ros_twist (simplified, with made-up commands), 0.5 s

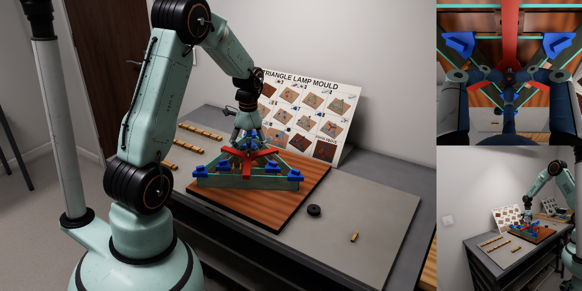R 442 7 128, 0 0 -100, 87 -50 0, 22, tips 0 -20 132, 16 9 132, -16 9 132. Base. Camera -403 -551 756, 66 54 -52, 61 -79 -5

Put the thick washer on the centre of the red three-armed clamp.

twist: {linear: {x: 0.000, y: 0.000, z: -0.050}, angular: {x: -0.01, y: -0.01, z: 0.02}}
gripper: {position: 0.006}
thumb: {thumb_x: 0.000, thumb_y: 0.000, thumb_z: 0.000}
index: {index_x: 0.002, index_y: -0.003, index_z: 0.000}
middle: {middle_x: 0.000, middle_y: 0.000, middle_z: 0.000}
cmd_vel: {linear: {x: 0.000, y: 0.000}, angular: {z: 0.000}}
